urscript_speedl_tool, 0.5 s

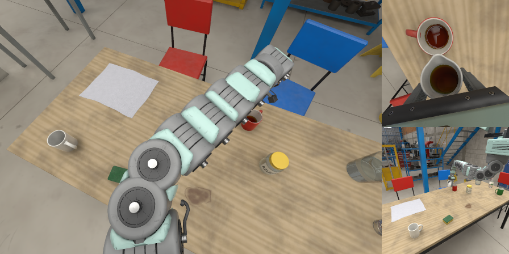R 221 671 419, -16 98 7, -45 -1 -89, 75. Base. Camera 1536, 0 91 42, 100 0 0

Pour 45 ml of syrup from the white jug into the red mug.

speedl(in_tool([0.004, 0.000, -0.001, 0.01, -0.49, -0.01]), a=5)
rq_move(105)
set_base([0.000, 0.000, 0.000])
